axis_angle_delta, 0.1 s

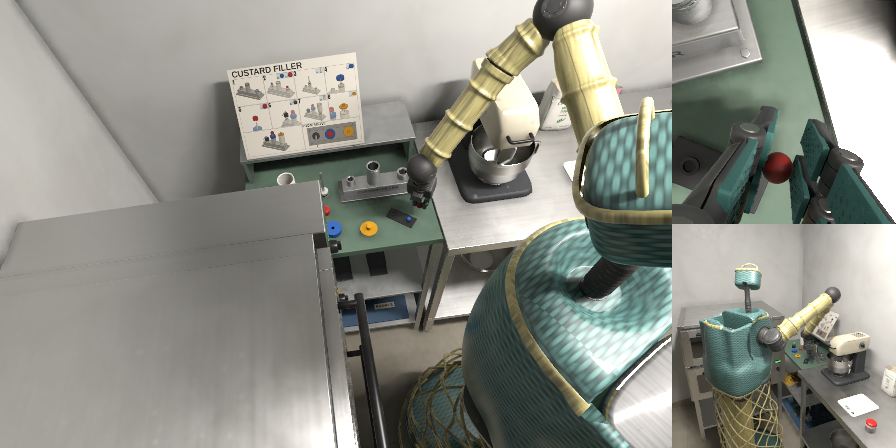R 607 -173 72, 14 -23 -96, -87 -50 0, 21. Base. Camera 18 475 1213, 49 -26 -83, -57 -82 -8

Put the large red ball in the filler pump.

position: 3.8 -0.7 2.9; rotation: 0.02 0.00 1.00 16.5; gripper: 1.8
base: 0.0 0.0 0.0
